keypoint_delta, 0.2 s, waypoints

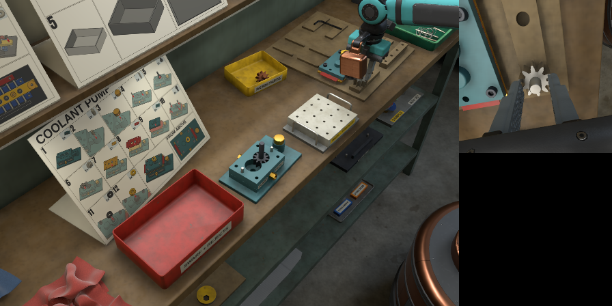R 391 898 1196, 0 100 0, 79 0 -62, 30. Camera 961, -1 72 69, 100 1 0

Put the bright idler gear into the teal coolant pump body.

R501504500498499500498500500
